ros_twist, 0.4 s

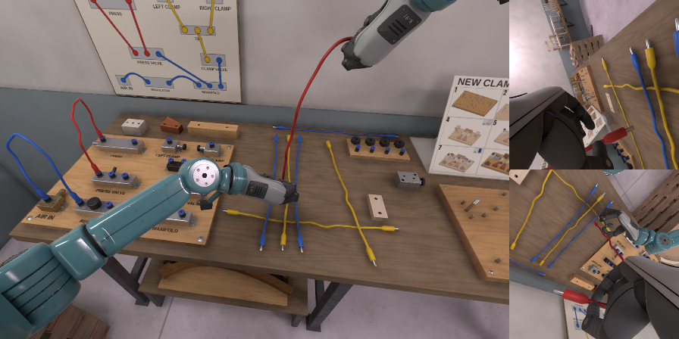R 543 -288 438, 94 -12 -31, -18 59 -79, 0, tips 17 40 106, 19 56 106, 6 45 63. L 498 -168 136, 61 -61 -50, 71 70 3, 11, tips 18 -28 107, 18 -65 108, 6 -43 74. Base. Head -13 46. Camera 134 -17 584, 68 -15 -72, -22 -98 0

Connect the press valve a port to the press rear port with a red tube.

right_twist: {linear: {x: 0.000, y: 0.000, z: 0.000}, angular: {x: 0.00, y: 0.00, z: 0.00}}
right_gripper: {position: 0.000}
right_thumb: {thumb_x: 0.000, thumb_y: 0.000, thumb_z: 0.000}
right_index: {index_x: 0.000, index_y: 0.000, index_z: 0.000}
right_middle: {middle_x: 0.000, middle_y: 0.000, middle_z: 0.000}
left_twist: {linear: {x: 0.030, y: -0.024, z: -0.007}, angular: {x: -0.03, y: -0.03, z: -0.01}}
left_gripper: {position: 0.003}
left_thumb: {thumb_x: 0.000, thumb_y: -0.007, thumb_z: -0.001}
left_index: {index_x: 0.002, index_y: 0.009, index_z: -0.002}
left_middle: {middle_x: 0.000, middle_y: 0.000, middle_z: -0.004}
cmd_vel: {linear: {x: 0.000, y: 0.000}, angular: {z: 0.000}}
head: {pan: 0.00, tilt: 0.00}
